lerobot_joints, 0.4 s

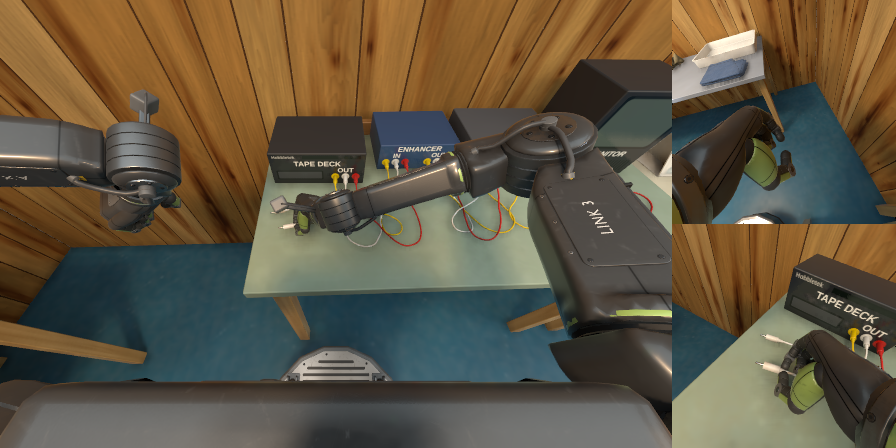R joints 92 13 -115 106 -144 50 -61, 446 104 834, -6 40 -92, 98 17 1, 0, tips 18 36 106, 19 53 108, 6 43 68, -10 40 60, -21 40 54. L joints 134 54 -133 135 -103 104 -1, 385 339 979, 39 7 -92, 19 -98 0, 7, tips 17 -31 106, 18 -63 108, 6 -44 74, -10 -40 66, -22 -39 60. Torso joints 367. Base. Head 0 54. Camera 96 2 1326, 59 0 -81, 0 -100 0
{"right_j1.pos": 91.6, "right_j2.pos": 13.5, "right_j3.pos": -114.5, "right_j4.pos": 106.3, "right_j5.pos": -143.9, "right_j6.pos": 49.8, "right_j7.pos": -61.5, "right_grip.pos": 0, "right_thumb_x.pos": 17.6, "right_thumb_y.pos": 35.9, "right_thumb_z.pos": 105.8, "right_index_x.pos": 19.3, "right_index_y.pos": 53.2, "right_index_z.pos": 107.5, "right_middle_x.pos": 6.4, "right_middle_y.pos": 43.5, "right_middle_z.pos": 68.3, "right_ring_x.pos": -9.8, "right_ring_y.pos": 40.4, "right_ring_z.pos": 60.0, "right_little_x.pos": -21.1, "right_little_y.pos": 39.6, "right_little_z.pos": 54.4, "left_j1.pos": 133.5, "left_j2.pos": 54.4, "left_j3.pos": -133.5, "left_j4.pos": 134.6, "left_j5.pos": -102.7, "left_j6.pos": 103.9, "left_j7.pos": -1.3, "left_grip.pos": 7, "left_thumb_x.pos": 17.4, "left_thumb_y.pos": -31.1, "left_thumb_z.pos": 106.5, "left_index_x.pos": 17.7, "left_index_y.pos": -62.5, "left_index_z.pos": 108.3, "left_middle_x.pos": 6.3, "left_middle_y.pos": -43.6, "left_middle_z.pos": 74.0, "left_ring_x.pos": -9.6, "left_ring_y.pos": -39.9, "left_ring_z.pos": 66.3, "left_little_x.pos": -21.7, "left_little_y.pos": -39.4, "left_little_z.pos": 59.7, "t1.pos": 367.2, "forward.pos": 0.0, "left.pos": 0.0, "turn_left.pos": 0.0, "pan.pos": 0.0, "tilt.pos": 53.9}

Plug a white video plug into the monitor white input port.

{"right_j1.pos": 92.0, "right_j2.pos": 13.5, "right_j3.pos": -114.4, "right_j4.pos": 106.5, "right_j5.pos": -143.4, "right_j6.pos": 49.8, "right_j7.pos": -61.7, "right_grip.pos": 0, "right_thumb_x.pos": 17.8, "right_thumb_y.pos": 38.0, "right_thumb_z.pos": 105.0, "right_index_x.pos": 19.8, "right_index_y.pos": 50.6, "right_index_z.pos": 106.1, "right_middle_x.pos": 6.4, "right_middle_y.pos": 44.4, "right_middle_z.pos": 67.7, "right_ring_x.pos": -10.0, "right_ring_y.pos": 41.6, "right_ring_z.pos": 59.8, "right_little_x.pos": -20.8, "right_little_y.pos": 40.9, "right_little_z.pos": 54.2, "left_j1.pos": 133.5, "left_j2.pos": 54.4, "left_j3.pos": -133.5, "left_j4.pos": 134.6, "left_j5.pos": -102.7, "left_j6.pos": 103.9, "left_j7.pos": -1.3, "left_grip.pos": 7, "left_thumb_x.pos": 17.3, "left_thumb_y.pos": -31.6, "left_thumb_z.pos": 106.5, "left_index_x.pos": 17.9, "left_index_y.pos": -62.8, "left_index_z.pos": 107.5, "left_middle_x.pos": 6.3, "left_middle_y.pos": -43.9, "left_middle_z.pos": 73.8, "left_ring_x.pos": -9.6, "left_ring_y.pos": -39.8, "left_ring_z.pos": 66.3, "left_little_x.pos": -21.5, "left_little_y.pos": -39.4, "left_little_z.pos": 59.8, "t1.pos": 367.6, "forward.pos": -0.1, "left.pos": -0.1, "turn_left.pos": 0.0, "pan.pos": -0.1, "tilt.pos": 53.9}
